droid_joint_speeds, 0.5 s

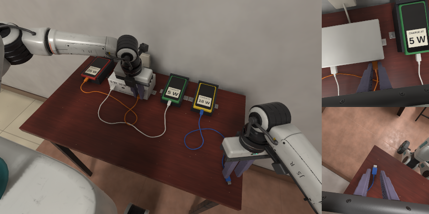R joints 128 78 -127 114 -82 97 7, 344 -415 56, -15 -8 -99, -43 90 -1, 30. L joints 101 7 -102 75 -86 79 -112, 540 -4 52, 17 0 -99, 2 -100 0, 16. Torso joints 239. Base. Camera 111 -233 605, 58 17 -80, 34 -94 4

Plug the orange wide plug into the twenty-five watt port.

[-0.30, 0.00, 0.10, -0.04, -0.11, -0.16, -0.02, 0.77, -0.02, -0.02, -0.01, -0.06, -0.02, -0.01, -0.04, 1.00, 0.005, -0.001, 0.000, 0.000]
